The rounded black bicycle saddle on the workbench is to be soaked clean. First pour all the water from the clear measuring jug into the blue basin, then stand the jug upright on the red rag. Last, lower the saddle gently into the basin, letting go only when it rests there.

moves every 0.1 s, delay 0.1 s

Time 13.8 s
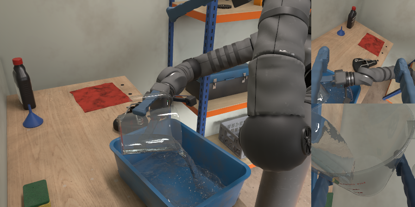C529 R488604400463512408505401485113e537617537 L517534432434545560562488577124e542565338

R515489502496499515500
R511492502497500512500
R506496501
hold
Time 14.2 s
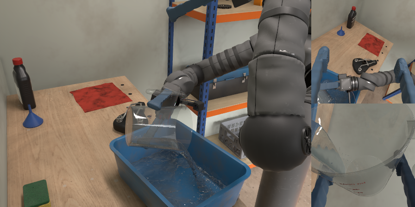C529 R493601400462500407524403490113e541624537 L517534432434545560562488577124e542565338

hold
hold
hold
hold
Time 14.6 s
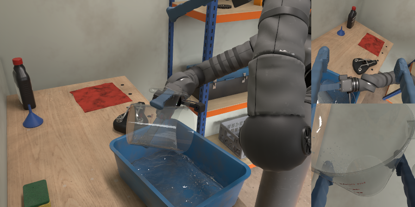C529 R494600400462499407526404491113e542625537 L517534432434545560562488577124e542565338

hold
hold
hold
hold
